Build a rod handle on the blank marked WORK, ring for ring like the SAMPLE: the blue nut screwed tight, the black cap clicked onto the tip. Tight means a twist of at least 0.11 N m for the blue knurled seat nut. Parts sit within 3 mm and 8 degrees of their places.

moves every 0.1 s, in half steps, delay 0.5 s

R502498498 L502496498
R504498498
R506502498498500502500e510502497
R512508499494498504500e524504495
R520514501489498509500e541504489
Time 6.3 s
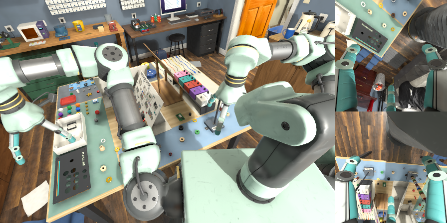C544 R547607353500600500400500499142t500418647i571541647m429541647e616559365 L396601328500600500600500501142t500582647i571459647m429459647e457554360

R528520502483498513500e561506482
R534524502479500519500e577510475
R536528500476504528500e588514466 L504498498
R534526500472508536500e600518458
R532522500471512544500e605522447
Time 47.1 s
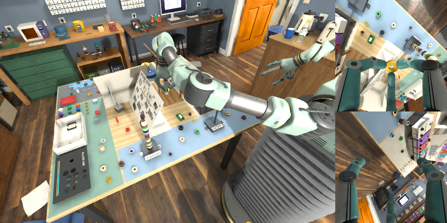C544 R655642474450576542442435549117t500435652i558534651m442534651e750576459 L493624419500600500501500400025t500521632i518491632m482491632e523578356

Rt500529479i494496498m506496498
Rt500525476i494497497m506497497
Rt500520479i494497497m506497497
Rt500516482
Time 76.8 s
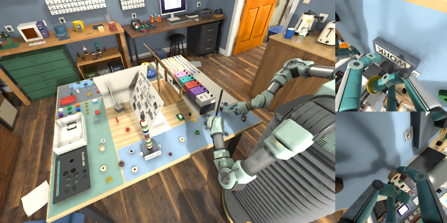C544 R602705454450575542442434548036t500529602i524511649m481511648e683628465 L569708429522576561474565429049t500472602i531484648m469485648e563676324

L502498496
L502496496
L502496496m500501500
L502496496
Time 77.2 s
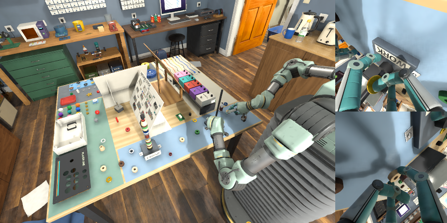C544 R602705454450575542442434548036t500529602i524511649m481511648e683628465 L569708429522576561474565429049t500472603i531484648m469484648e563676323

L502498496
hold
hold
hold
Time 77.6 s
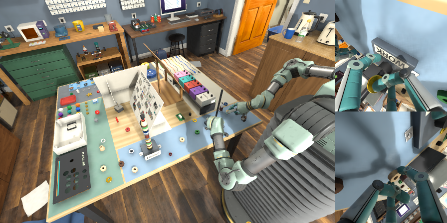C544 R602705454450575542442434548036t500529602i524511649m481511648e683628465 L569708428522576561474565429049t500472602i531484648m469484648e562676323

Lm501500500
hold
hold
L500498498
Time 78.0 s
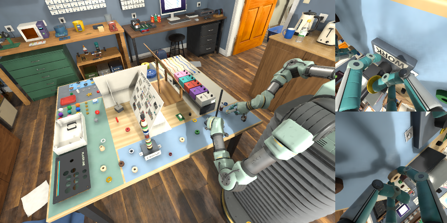C544 R602705454450575542442434548036t500529602i524511649m481511648e683628465 L569708428522576561474565429049t500472602i531484648m469484648e562676322

Lm501501500
hold
L502498500m500502500
Lm499503500
